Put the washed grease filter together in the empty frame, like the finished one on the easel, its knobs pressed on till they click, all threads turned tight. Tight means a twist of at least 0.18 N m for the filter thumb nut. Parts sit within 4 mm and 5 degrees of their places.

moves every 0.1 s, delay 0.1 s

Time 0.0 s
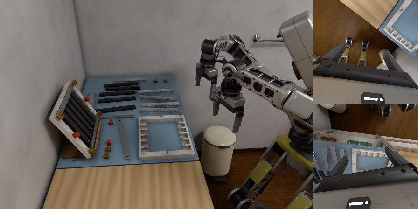C532 R559651522500600500542500409110e600613579 L565643445500600500458500591110e615600394

hold
B500500498
B500500492
B500500484
B500500476
R500500501 L500500501 B500500468
B500500461
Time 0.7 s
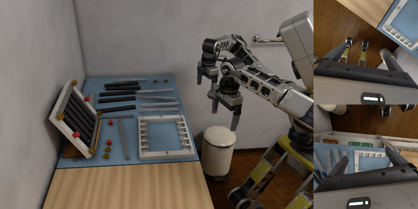C532 R561651526500600500538500407110e605613581 L564643449500600500462500593110e611600396

B500500454
B500500447
B500500441
R501500501 L500500501 B500500435
B500500430
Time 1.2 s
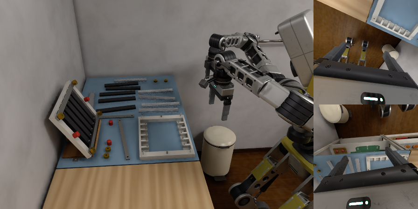C532 R573651544500600500521500402110e626613590 L562643467500600500479500598110e599600407

B500500426
B500500423
B500500420
B500500417
B500500416
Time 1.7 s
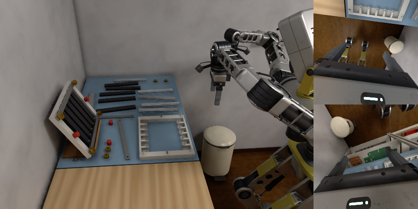C532 R597651566500600500493500400110e660614596 L565643496500600500507500600110e584600427

B500500416
B500500416
B500500416
B500500418
B500500421
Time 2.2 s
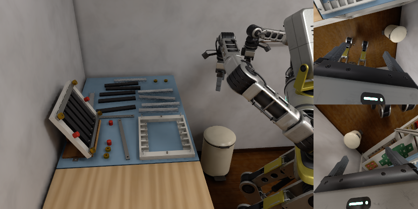C532 R630651581500600500462500407110e699614591 L578643524500600500537500593110e575600453

B500500424
B500500428
B500500433
B500500438
B500500444
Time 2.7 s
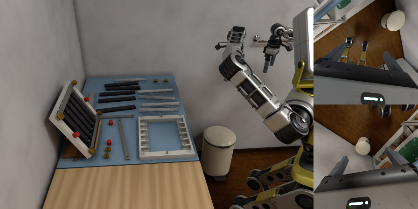C532 R662651586500600500438500421110e731614576 L597643546500600500562500579110e574600478

B500500450
R499500500 B500500457
B500500464
L499500500 B500500472
B500500480
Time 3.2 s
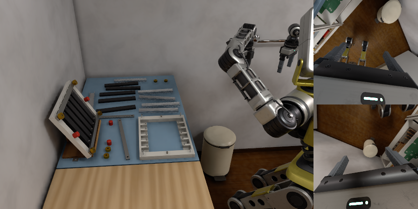C532 R682651585500600500425500433110e749613562 L611643556500600500575500567110e577600494

B500500488
R499500500 L499500499 B501500495
B507500499
B519500500
B532500500
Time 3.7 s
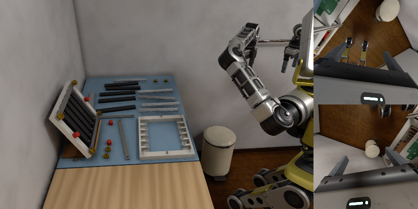C532 R686651584500600500423500437110e752613559 L614643558500600500577500563110e577600498

B543500500
B553500500
B560500500
B564500500
B565500500
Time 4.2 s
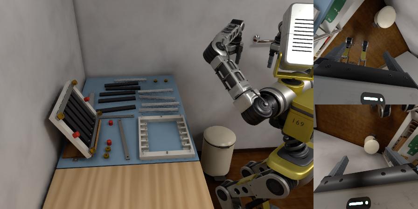C532 R671651603500600500423500437110e737613577 L599643577500600500577500564110e562600516

B564500500
B560500500
B554500500
B546500500
B535500500
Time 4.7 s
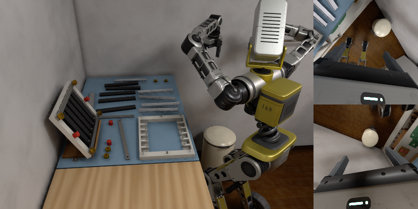C532 R650651628500600500423500437110e716613603 L578643603500600500577500564110e541600542

B523500500
B511500500
B502500503
B499500508
B499500514
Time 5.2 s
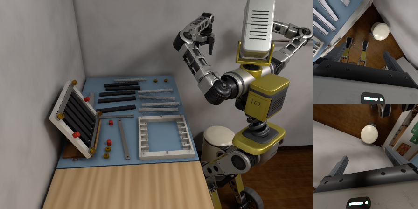C532 R643651637500600500423500436110e708613612 L570643611500600500577500564110e534600550

B500500520
R499500500 B501500527
R499500500 B501500533
L499500500 B500500539
B500500544
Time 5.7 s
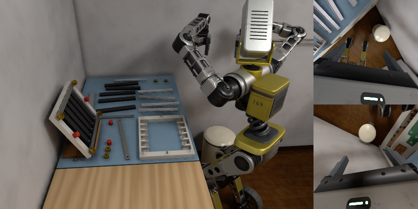C532 R633651638500600500428500430110e701613619 L563643607500600500572500570110e532600543

B500500549
B500500555
R499500500 B500500560
B500500564
L499500499 B500500568
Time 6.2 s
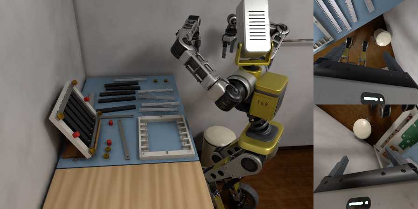C532 R611651639500600500443500418110e681612632 L549643594500600500557500582110e530600526

B500500572
B500500576
B500500579
B500500581
B500500583
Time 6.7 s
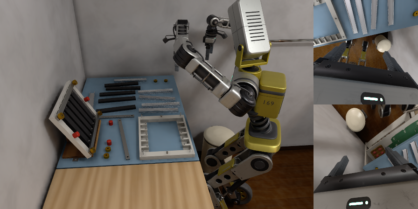C532 R580651632500600500467500406110e649612645 L532643572500600500533500595110e532600501

B500500585
B500500586
B500500586
B500500586
B500500586
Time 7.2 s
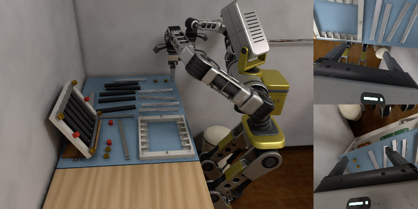C532 R548651614500600500498500400110e609612648 L521643543500600500502500600110e543600475

B500500586
B500500584
B500500582
B500500580
B500500578
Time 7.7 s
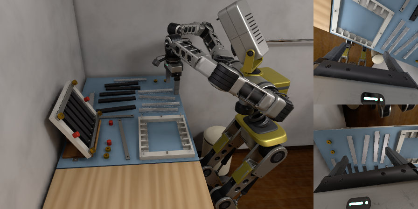C532 R523651588500600500530500404110e571612639 L519643511500600500470500595110e562600454

B500500575
B500500571
B500500567
B500500562
B500500558
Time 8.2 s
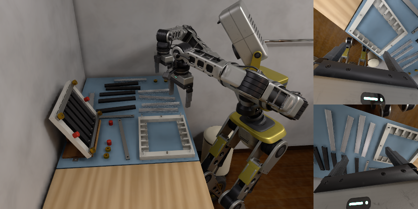C532 R509651559500600500554500416110e541612621 L526643484500600500445500584110e583600441

L500500501 B500500553
B500500548
B500500542
R500500501 B500500537
B500500531
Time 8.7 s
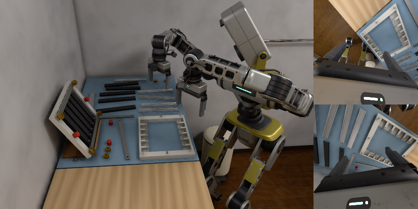C532 R504651537500600500569500428110e524612605 L535643467500600500430500572110e599600435

B500500524
B500500518
R500500501 L499500501 B500500512
hold
hold
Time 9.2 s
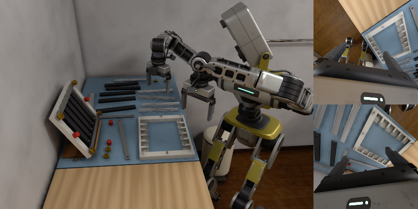C532 R503651528500600500575500434110e517613596 L540643460500600500425500566110e606600434

hold
hold
L508501495
L518502490
L532503483500501500500
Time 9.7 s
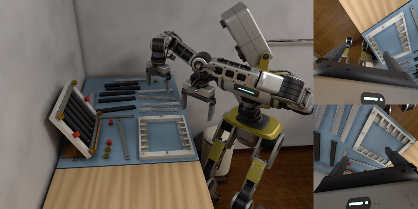C532 R503651528500600500575500434110e517613596 L541643460500600500425500566110e607600433

L543504479
L550505475500501500500e548501469
L553505474e552502472
L555505474500502499500e554506475
L555505473e555510478
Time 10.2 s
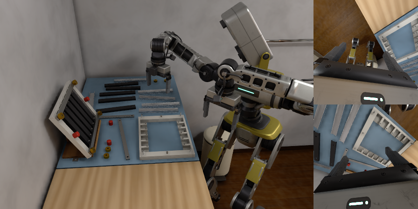C532 R503651528500600500575500434110e517613596 L564645448499600500426500567110e629600418

L554505473e556513482
L554505473500501500500e557516487
L554505473500502500500e558519492
L554505473e558521497
L554505473500501499500e557523502
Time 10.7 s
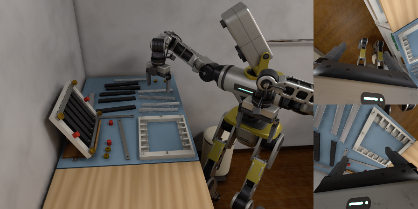C532 R503651528500600500575500434110e517613596 L592648434499600500428499569110e659608409

L554505473500501499500e556526506
L553505474500502499500e551527510
L548505476e545525513
L537504481
L525502487
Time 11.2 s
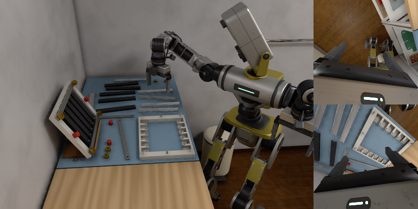C532 R503651528500600500575500434110e517613596 L620651421499600500429499571110e687622413

L513500493
L504500498
hold
hold
hold
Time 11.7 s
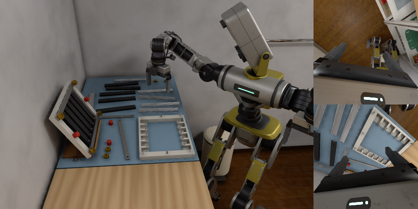C532 R503651528500600500575500434110e517613596 L627652417500600500429500571110e693625415

hold
R500500501
R500500502501501501500
R499501505501503501500e504498503
R498501508502504502500e506497505
R498501510502506502500e507497506
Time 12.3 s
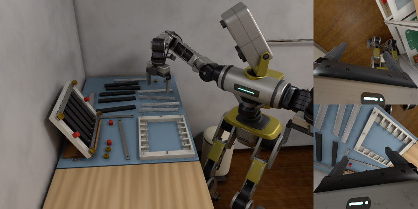C532 R503652529499600501573501432110e518613597 L627652417500600500429500571110e693625415

R498502513502507503500e509498508
R498502516502508503500e511498510
R498503518503510504500e512499511
R498504520503511504500e513500512
R499505522502512503500
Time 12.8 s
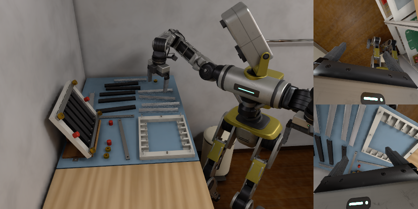C532 R502653537493600506562509422110e523612602 L627652417500600500429500571110e693625415

R500505524502513503500
R501507525501514502500e518506515
R503509524500514502500e517512516
R504511523500514501500e517513516
R505513522500514500500e517513515
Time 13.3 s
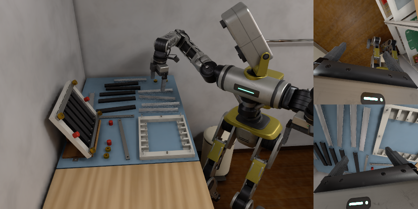C532 R502657550491599509540512409110e532615610 L627652417500600500429500571110e693625415

R506514520499513500500e517516515
R508515517498512499500e516518514
R509515514497511498500e515520513
R509516511497510498500e513520510
R508515508497509498500e511518508
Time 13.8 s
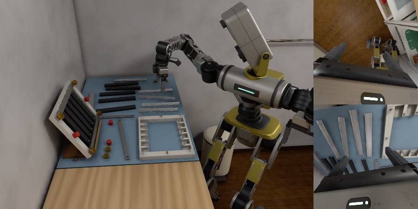C532 R506665559495600507519508402110e541623617 L627652417500600500429500571110e693625415

R508514505497508498500e509519507
R508513503497507498500e508518506
R507512502497505498500e507515504
R505509500497504498500e505512503
R504506500498503499500e503509501
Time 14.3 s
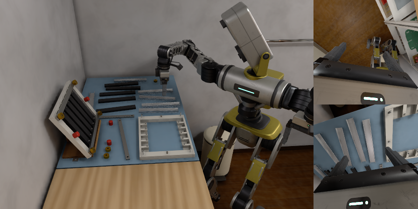C532 R510672561499600502507502400110e546633621 L627652417500600500429500571110e693625415

R503504500e503506502
hold
R500500500500500499500
R500500500
hold
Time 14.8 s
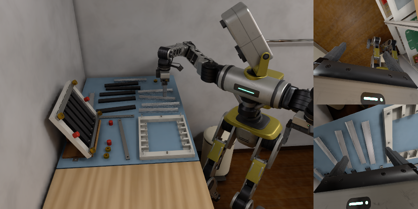C532 R511673561500600500504500400110e547636621 L627652417500600500429500571110e693625415

R500500500500500500460
R500506500500500500460
R500515499500500500460e507490502
R500527500500500500460e509489502
R500538500500500500460
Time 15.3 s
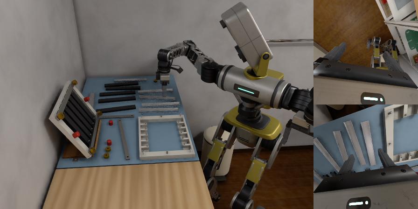C532 R511678561500600500504500400070e548634621 L627652417500600500429500571110e693625415

R500541500499500501460
R500538500500500501482
R500531500500500500500
R500525499
R500520500
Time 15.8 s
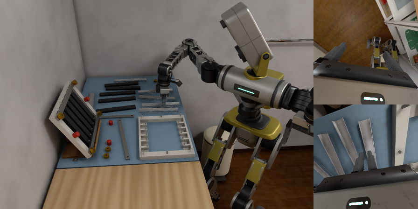C532 R511697561500600500504500400012e549631621 L627652417500600500429500571110e693625415

R500517500e497503500
R500511500
hold
hold
R500500500500500500488
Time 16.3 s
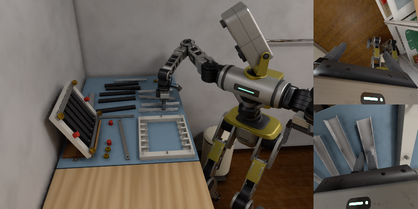C532 R511703561500600500504500400012e548632621 L627652417500600500429500571110e693625415

hold
hold
hold
R500490500
R500478499
R501464490
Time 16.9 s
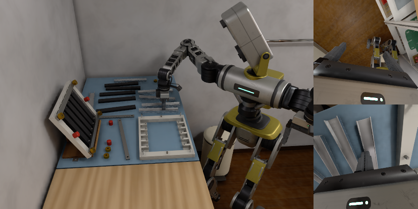C532 R511702561500600500504500400001e548632621 L627652417500600500429500571110e693625415

R502457479
R504467461
R506483445500499500500e437509470
R506494437e428513458
R506498436
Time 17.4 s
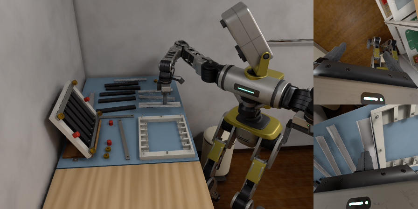C532 R513685546500600500505500400001e533634615 L627652417500600500429500571110e693625415

R507500436500499500500
R507501436
R507500435499499500500
R507500435
R507500436e478507429
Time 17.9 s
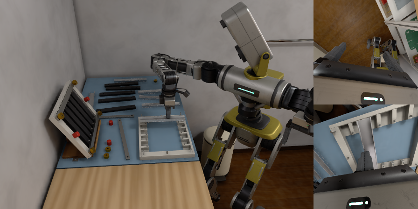C532 R516685511500600501506501400001e502641581 L627652417500600500429500571110e693625415

R507502437500499500500
R506509442
R506518450499498500500
R504524470
R501523487
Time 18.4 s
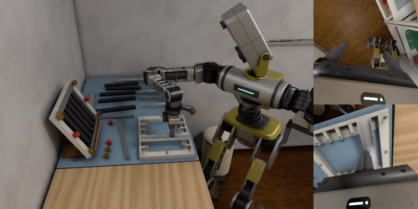C532 R519689480501600501508501400001e495646547 L627652417500600500429500571110e693626415

R499515497
hold
hold
R500500501
hold
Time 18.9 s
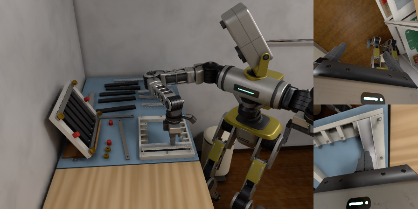C532 R520695477500600500508500400001e496649544 L627652417500600500429500571110e693626415

R500502500
R500504500500500501500
R500505500
R501505500
R501505500
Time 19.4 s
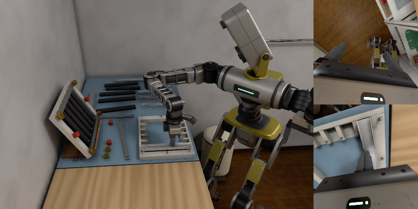C532 R520697477500600500508500400001e496649544 L627652417500600500429500571110e693626415

R500505500
R500505500
R500506500
R500506500
R500505500
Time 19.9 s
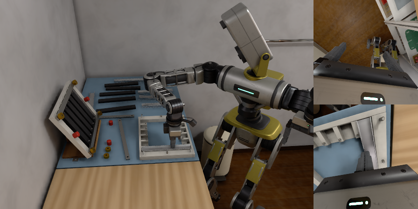C532 R520700477500600500508500400001e496650544 L627652417500600500429500571110e693626415

R500505500
R500505500
hold
hold
R500501500500500500510
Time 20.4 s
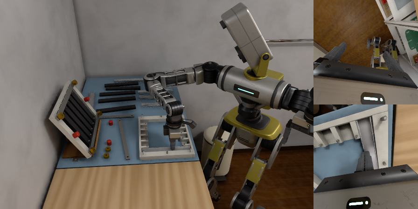C532 R520702477500600500508500400001e496651545 L627652417500600500429500571110e693626415

R500501500500500500508
R499499500
R499489500
R500477502
R500464513500500499500
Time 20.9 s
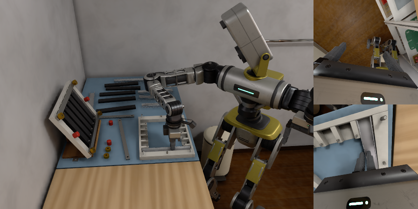C532 R520701477500600500508500400008e496651545 L627652417500600500429500571110e693626415

R499459527500500498532
R497470545500500497500
R496487559501500497500
R496497566501500496500
R497500567501500496500
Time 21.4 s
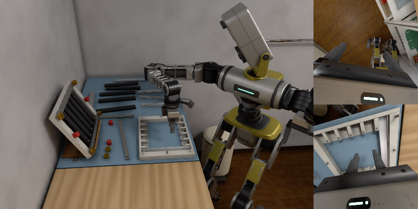C532 R519685494503600500508499400040e496644562 L627652417500600500429500571110e693626415

R497501566501500496500
R497501567501500496500
R497500567501500495500
R496500566501500495500
R496500566501500496500
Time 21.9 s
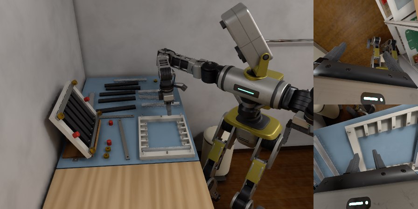C532 R517685530511599500508499400040e515637601 L627652417500600500429500571110e693626415

R496500566501500496500e565488540
R497500565501500496500e561495529
R497500560501500496500
R497500548
R498499533501500499500
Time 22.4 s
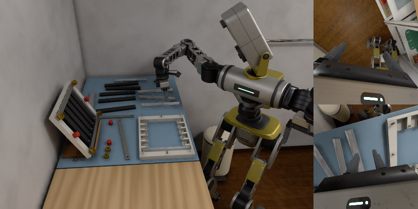C532 R515685564518598501508499400040e549631621 L627652417500600500429500571110e693625415

R498500517501500499500
hold
hold
hold
R500509499
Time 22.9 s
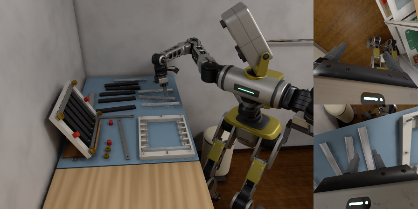C532 R515685573520598501508500400040e555631623 L627652417500600500429500571110e693625415

R500520499
R500530499
R500534500
R500530500e493504498
R499522500
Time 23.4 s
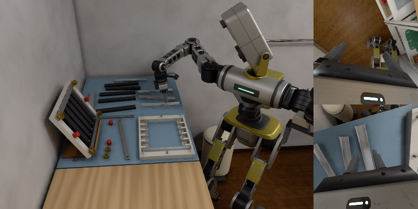C532 R515697572520598502508500400040e554630622 L627652417500600500429500571110e693625415

R499512500
R500504500
hold
R500500500500500500460
hold
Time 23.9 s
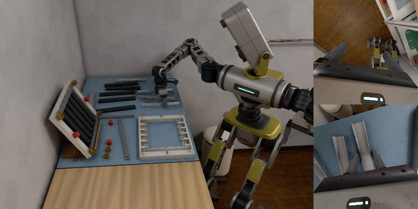C532 R515703572520598501508500400040e552631622 L627652417500600500429500571110e693625415

hold
hold
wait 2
R500489500
R500476498
R501463489
